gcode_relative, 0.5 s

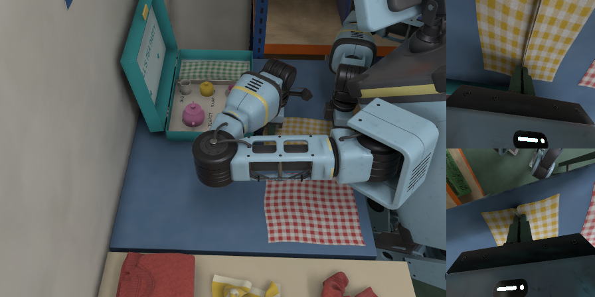R 276 74 17, 0 0 -100, -66 75 0, 2. L 411 194 17, 1 0 -100, -66 75 0, 2. Base. Camera -137 907 948, 48 -46 -75, -69 -72 0

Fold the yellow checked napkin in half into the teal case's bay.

T1 G91 G1 X2.5 Y2.1 Z59.1 A0.0 B0.0 C-0.3 S0.9
T2 G91 G1 X2.2 Y0.5 Z59.8 A0.0 B0.0 C0.0 S0.6
